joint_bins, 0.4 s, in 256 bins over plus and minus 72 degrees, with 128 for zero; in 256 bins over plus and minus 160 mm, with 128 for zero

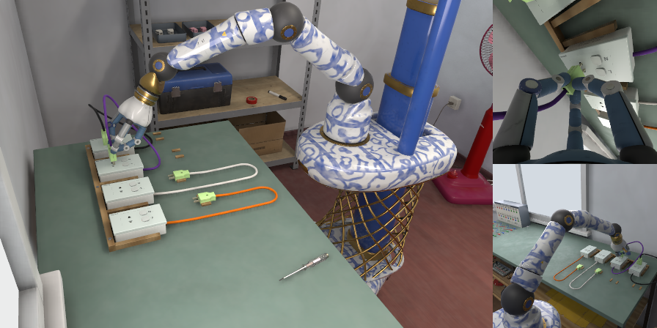R joints -6 47 -24 74 -134 -33 17, 761 -63 89, 57 5 -82, -48 83 -28, 8, tips 0 -16 147, 4 2 141, -14 9 146. Torso joints 428. Base. Camera 861 966 686, -36 -76 -54, -92 40 5

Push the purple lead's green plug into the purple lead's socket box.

128 128 127 128 128 127 129 0 128 129 127 126 127 126 130 126 126 128 128 128 128
